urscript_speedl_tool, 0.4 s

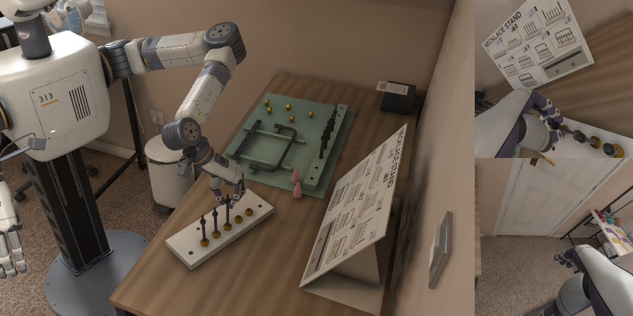R -436 656 547, 0 100 0, 39 0 -92, 96, tips 15 -12 123, 21 106 124, 4 106 125, -13 107 122, -28 104 102. L -29 764 784, 0 100 0, -100 0 4, 8, tips 15 -34 125, 24 -56 126, 7 -57 126, -10 -41 61, -22 -40 55. Base. Camera 897, 0 62 78, 100 1 0

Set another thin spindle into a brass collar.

speedl(in_tool([0.000, 0.000, 0.000, 0.00, 0.00, 0.00]), a=5) # right
rq_move(0) # right
set_thumb([0.000, 0.000, 0.000]) # right
set_index([0.000, 0.000, 0.000]) # right
set_middle([0.000, 0.000, 0.000]) # right
set_ring([0.000, 0.000, 0.000]) # right
set_little([0.000, 0.000, 0.000]) # right
speedl(in_tool([0.001, 0.003, 0.024, 0.00, 0.00, 0.00]), a=5) # left
rq_move(255) # left
set_thumb([0.000, 0.000, 0.000]) # left
set_index([0.000, 0.000, 0.000]) # left
set_middle([0.000, 0.000, 0.000]) # left
set_ring([0.000, 0.000, 0.000]) # left
set_little([0.000, 0.000, 0.000]) # left
set_base([0.000, 0.000, 0.000])
